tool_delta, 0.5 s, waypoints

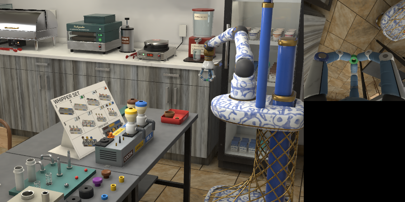R 390 729 2954, -1 100 1, -36 1 -93, 17, tips 0 -18 132, 14 8 132, -14 7 132. Base. Camera 818, 0 28 96, 100 0 0

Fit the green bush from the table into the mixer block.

R500500500500500500485t500503499i497498498m503497498 B499528499
